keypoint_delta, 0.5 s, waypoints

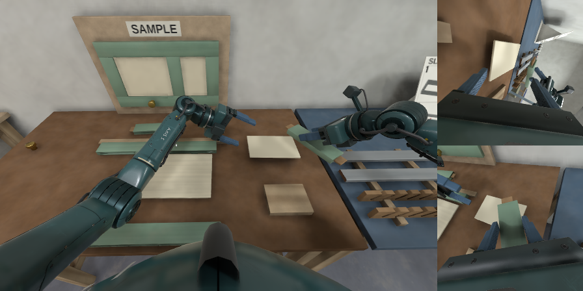R 279 358 411, -38 70 60, 85 2 52, 49. L 82 392 455, 89 45 -1, 45 -89 -1, 94. Base. Head 0 45. Camera 489, 0 70 71, 100 0 0

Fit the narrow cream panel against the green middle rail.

R495500496522501520509501499 L504518502503489499504500497 B500500500
